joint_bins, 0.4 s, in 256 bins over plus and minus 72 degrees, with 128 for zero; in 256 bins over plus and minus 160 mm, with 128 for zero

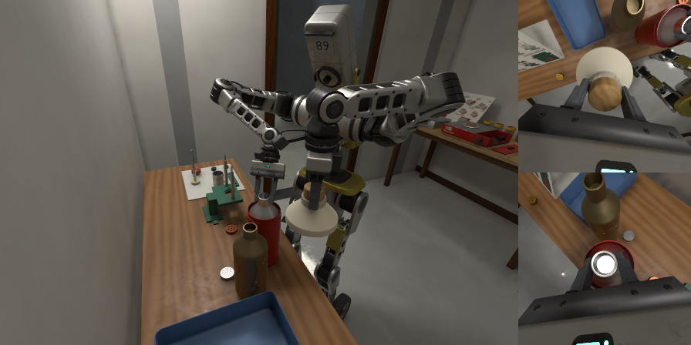R joints 109 23 -114 120 -120 55 -100, 429 9 261, 49 30 -82, 52 -85 0, 41. L joints 133 32 -130 74 -52 88 151, 510 239 420, 0 0 -100, -85 -53 0, 55. Torso joints 464. Base. Camera 951 494 753, -63 -61 -48, -70 71 1

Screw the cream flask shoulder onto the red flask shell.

128 128 128 128 128 128 128 181 128 128 128 128 128 128 128 105 128 128 128 128
